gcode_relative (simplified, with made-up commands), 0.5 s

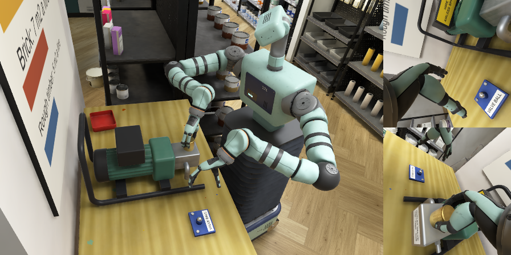R 480 30 174, 0 -1 -100, 90 45 0, 36, tips 13 16 104, 20 62 105, 5 65 105. L 555 250 183, 23 30 -92, -89 45 -8, 81, tips 13 10 103, 20 -89 104, 6 -90 105. Base. Camera 982 738 963, -45 -63 -63, -85 53 7

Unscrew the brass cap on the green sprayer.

T1 G91 G1 X-0.1 Y-0.2 Z0.0 A0.3 B0.0 C51.8 S20.5
T1 M100 (thumb) 0.3 -1.0 -0.7
T1 M100 (index) -0.1 1.0 0.3
T1 M100 (middle) -0.2 2.3 0.8
T2 G91 G1 X-0.1 Y-0.3 Z0.1
